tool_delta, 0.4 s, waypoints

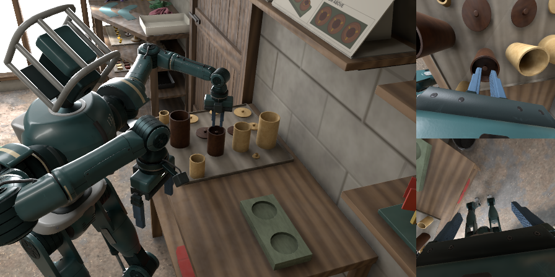R -98 667 651, 0 100 0, -45 0 -89, 110. L 73 874 1327, 0 100 1, 100 0 -8, 19. Base. Camera 1024, 2 58 81, 100 -4 0

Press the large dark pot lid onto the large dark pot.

R500500500 L566533471501500500502 B500500500
